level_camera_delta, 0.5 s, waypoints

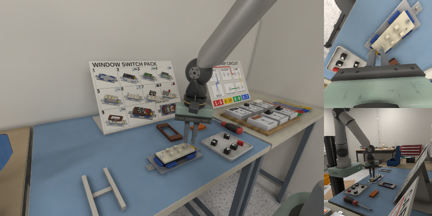R 109 290 477, 0 100 0, -99 0 13, 13. Camera 346, 2 36 93, 100 -6 0

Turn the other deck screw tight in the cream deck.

R500514501501500500500
